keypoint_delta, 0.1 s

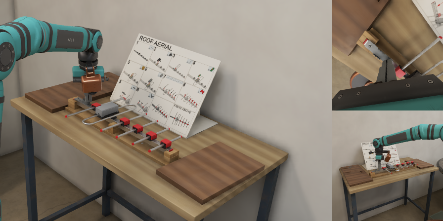R -238 656 1462, 1 100 0, 97 -1 23, 2. Camera 731, 3 42 91, 100 -8 0

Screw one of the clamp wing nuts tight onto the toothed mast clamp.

R501500501502501505494501493
